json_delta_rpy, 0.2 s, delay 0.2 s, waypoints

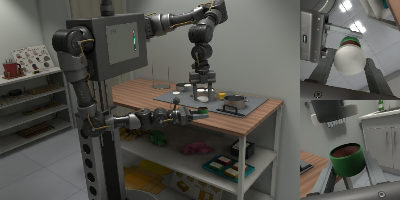R 475 137 932, 80 61 0, 61 -80 0, 45. L 467 130 1013, 1 -1 -100, 79 61 0, 53. Base. Camera 1043 -1014 1438, -58 75 -32, 80 59 -7

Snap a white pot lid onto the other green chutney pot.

{"right": {"position": {"x": 0.5, "y": 0.6, "z": 0.3}, "rotation": {"roll": 0.3, "pitch": 0.7, "yaw": 0.4}, "grip": 0.36}, "left": {"position": {"x": -0.2, "y": 0.4, "z": 6.0}, "rotation": {"roll": 0.4, "pitch": 0.2, "yaw": 0.4}, "grip": 0.37}, "base": {"forward": -0.7, "left": 0.0, "turn_left": 0.0}}
